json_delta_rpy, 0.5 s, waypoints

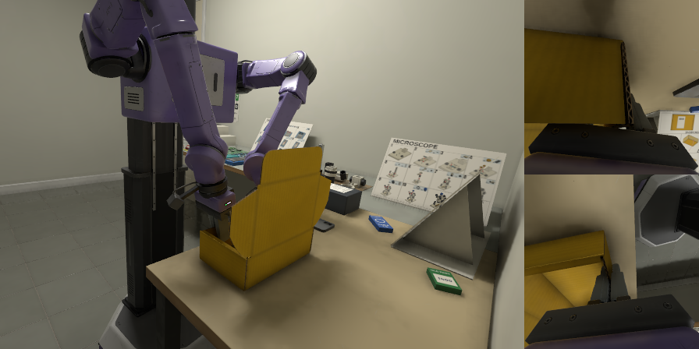R 404 -145 793, 2 25 -97, -100 9 0, 7. L 504 19 781, 64 2 -77, 11 99 12, 46. Base. Camera 829 -576 1106, -58 78 -25, 79 61 9

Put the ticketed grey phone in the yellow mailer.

{"right": {"position": {"x": 1.0, "y": -0.4, "z": 1.5}, "rotation": {"roll": 0.0, "pitch": -0.1, "yaw": -0.1}, "grip": 0.48}, "left": {"position": {"x": -8.1, "y": 10.4, "z": 73.9}, "rotation": {"roll": -6.1, "pitch": 4.0, "yaw": 0.1}, "grip": 0.91}}
